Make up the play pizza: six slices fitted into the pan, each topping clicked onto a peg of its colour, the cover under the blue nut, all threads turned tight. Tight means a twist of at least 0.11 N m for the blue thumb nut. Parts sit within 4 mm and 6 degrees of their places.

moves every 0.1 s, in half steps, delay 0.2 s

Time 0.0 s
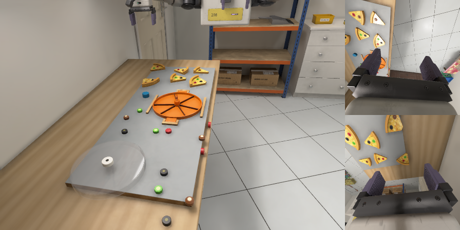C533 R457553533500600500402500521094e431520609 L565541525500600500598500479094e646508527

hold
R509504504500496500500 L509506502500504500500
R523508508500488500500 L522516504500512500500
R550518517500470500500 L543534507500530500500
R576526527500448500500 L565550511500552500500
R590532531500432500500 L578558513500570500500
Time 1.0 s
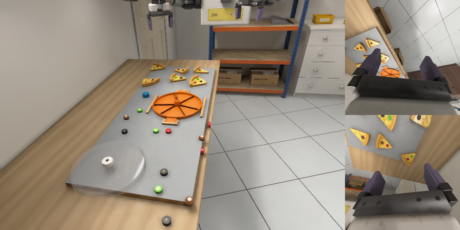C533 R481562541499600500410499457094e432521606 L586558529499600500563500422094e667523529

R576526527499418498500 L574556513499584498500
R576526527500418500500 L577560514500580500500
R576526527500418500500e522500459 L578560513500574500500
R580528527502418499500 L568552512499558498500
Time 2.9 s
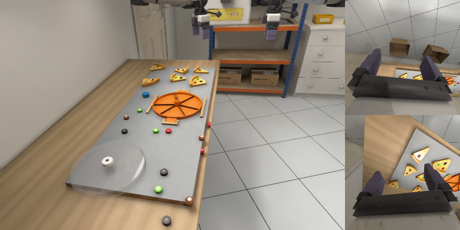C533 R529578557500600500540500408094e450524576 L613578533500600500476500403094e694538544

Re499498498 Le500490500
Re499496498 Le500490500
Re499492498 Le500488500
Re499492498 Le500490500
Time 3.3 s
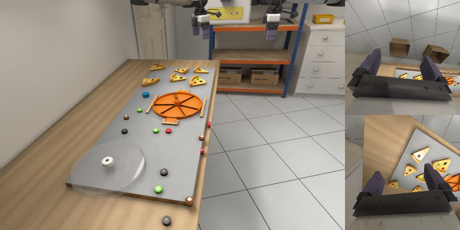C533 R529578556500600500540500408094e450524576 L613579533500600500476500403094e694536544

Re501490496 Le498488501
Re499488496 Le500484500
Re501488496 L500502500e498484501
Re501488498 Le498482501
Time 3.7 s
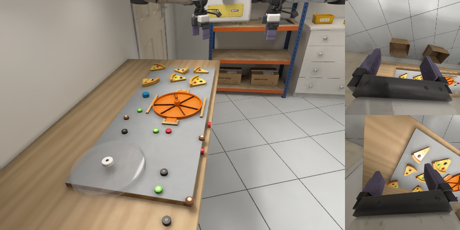C533 R529578557500600500540500408094e450521575 L613578533500600500476500403094e694533544

Re501488498 Le498484501
Re501488498 Le501480502
Re503482495 Le498474501
Re501484498 Le498476501
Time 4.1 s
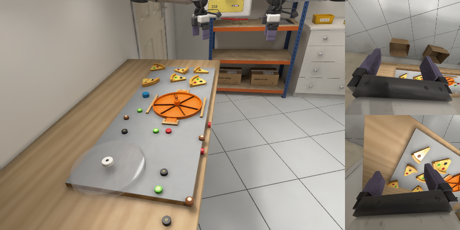C533 R529578557500600500540500408094e450519574 L613579533500600500476500403094e694529544

R500502500e501484498 Le498478501
Re501484498 Le498478501
Re503484497 Le498478501
Re502484499 Le498480501
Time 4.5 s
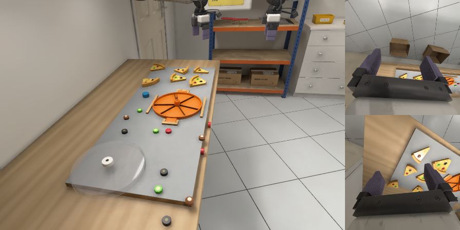C533 R529579557500600500540500408094e451516574 L613579533500600500476500403094e694525544

Re502484499 Le496478501
Re504482499 Le496476499
Re504484499 Le496478499
Re502486499 Le496480501
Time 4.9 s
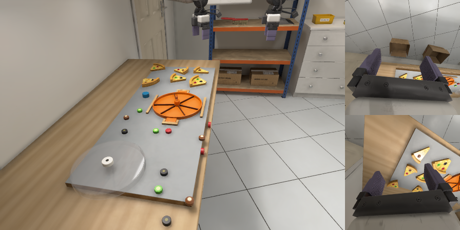C533 R529579556500600500540500408094e451513573 L613579533500600500476500403094e693520544

Re502484501 Le496478501
Re504482501 Le494476502
Re504482501 Le494476500
Re504482501 Le494476500
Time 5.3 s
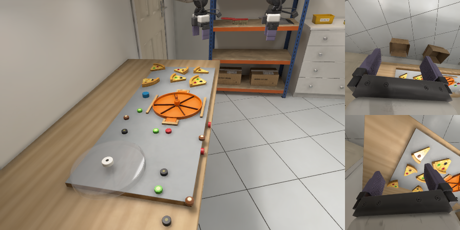C533 R529579557500600500540500408094e453508573 L613579533500600500476500403094e692514544

Re504482501 Le494476500
Re504482501 Le494476500
Re504482501 Le494478500
R500498500e504482501 Le494480502
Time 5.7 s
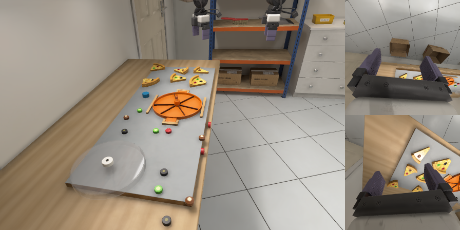C533 R529579556500600500540500408094e454505573 L613579533500600500476500403094e691510544

Re505482503 L500498500e494478502
Re507482502 Le492476500
Re506484500 Le492480500
Re504488501 Le494486500
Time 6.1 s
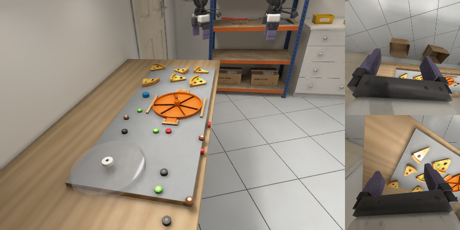C533 R529578557500600500540500408094e455501573 L613579533500600500476500403094e689504544

Re502490501 Le496488501
Re502490501 Le496488501
R499498498e502490501 L500498500e496488501
R500498500e502492501 Le496492499
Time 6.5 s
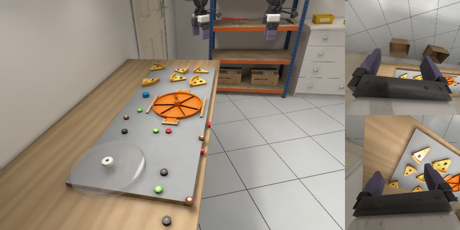C533 R529578557500600500540500408094e456498573 L613579533500600500476500403094e688501544

Re500492500 L500498500
hold
hold
hold
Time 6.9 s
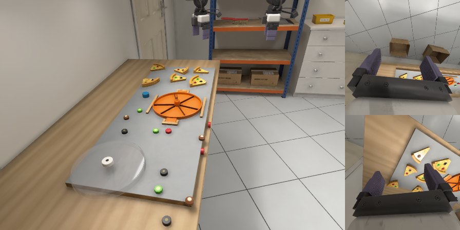C533 R529578557500600500540500408094e457497573 L613579533500600500476500403094e687500544

hold
B501500499
B503500496
B506500491
B510500485
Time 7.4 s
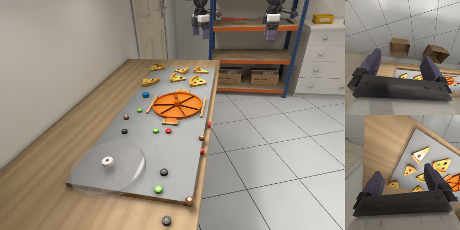C533 R528578556500600500539500408094e456497573 L613578532500600500475500403094e687500543

B515500479
B519500473
B523501468
B527502463
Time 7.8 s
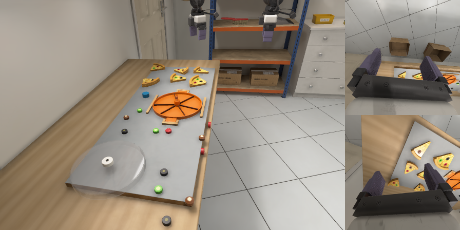C533 R522578554500600500534500406094e452497575 L605578525500600500470500405094e680500531

B531503458
B535504453
B540506448
B545508445
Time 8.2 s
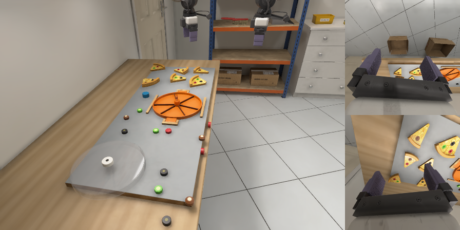C533 R511578548500600500522500402094e443497578 L589578509500600500458500409094e664500506

B549511441
B552514437
B554518434
B557522431
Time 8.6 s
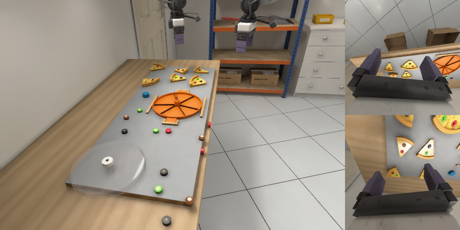C533 R497578540500600500507500400094e435497580 L568578490500600500445500417094e646500481

B560526428
B561530426
B562535424
B561540423
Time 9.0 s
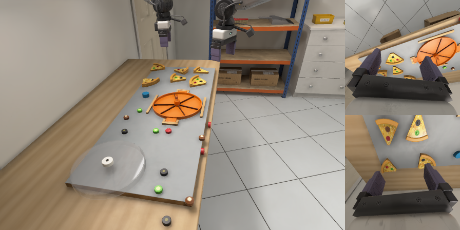C533 R478578529500600500483500401094e427497583 L535578463500600500427500432094e604500432

B560544422
B558547422
B555551421
B551554422
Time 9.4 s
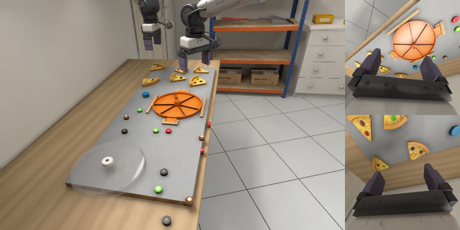C533 R464578519500600500461500408094e426497583 L504578441500600500413500451094e564500395

B548556422
B543557423
B538558425
B533558427
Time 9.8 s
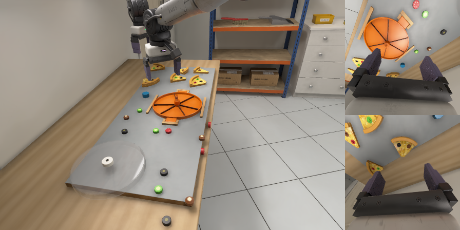C533 R454578510500600500440500420094e433497580 L476578425500600500404500472094e523500366

B529556429
B524554431
B519552435
B516549439
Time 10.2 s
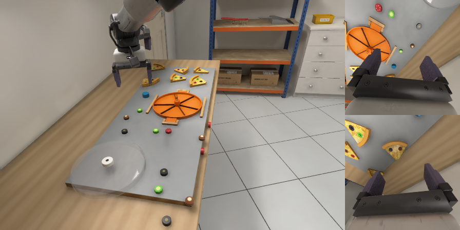C533 R451578503500600500425500434094e445497576 L454578415500600500400500494094e488500348

B513545442
B509541445
B506537450
B505533455
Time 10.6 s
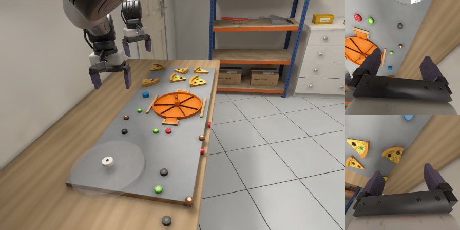C533 R452578498500600500414500449094e459497572 L439578412500600500401500511094e461500340

B503529460
B501525465
B501521470
B501516476
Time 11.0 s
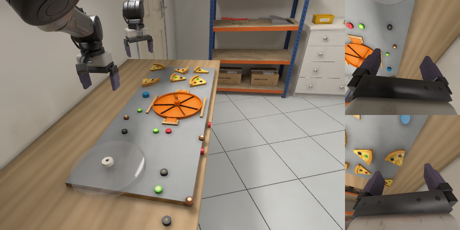C533 R454578496500600500409500458094e468497569 L432578411500600500403500522094e447500338

B500512481
B499509487
B499505493
hold
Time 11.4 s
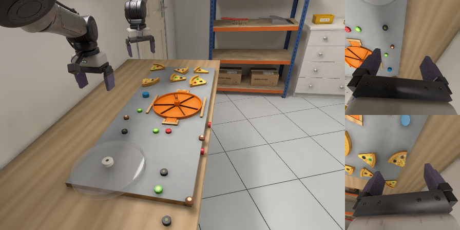C533 R456578495500600500406500465094e476497567 L428578412500600500404500529094e437500337

hold
hold
hold
hold
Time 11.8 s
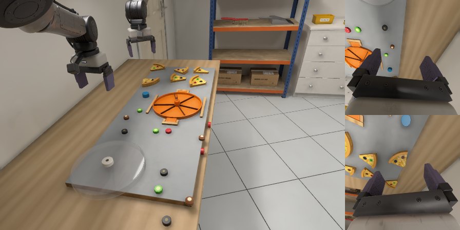C533 R456578495500600500406500465094e477497566 L428578412500600500404500530094e435500337

hold
R502506516
R508516537
R515528569500494500500
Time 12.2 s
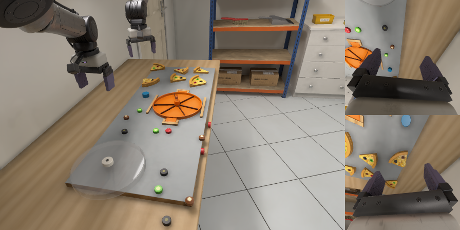C533 R456578495500600500406500465094e477497566 L428578412500600500404500530094e435500337

R518538595500486500460
R523546612500478500460
R525548618500474500460
R525548618500472500500
